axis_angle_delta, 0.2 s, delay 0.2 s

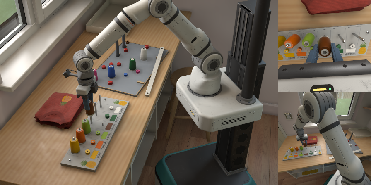R 624 14 125, -1 -1 -100, -56 -83 1, 32. Base. Camera 820 1350 1176, -24 -76 -60, -95 32 -2

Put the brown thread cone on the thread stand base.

position: -0.1 0.1 -5.4; gripper: 2.8
